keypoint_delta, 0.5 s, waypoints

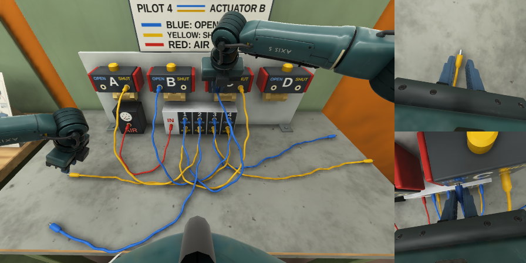R 68 254 496, 0 87 50, 100 0 0, 13. L -413 426 310, -51 86 3, 8 1 100, 23. Base. Head 0 42. Camera 490, 0 67 74, 100 0 0

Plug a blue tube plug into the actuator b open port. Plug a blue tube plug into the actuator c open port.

R500501518512500501488500501 L500501501500499499500499499 B500500500 E500500
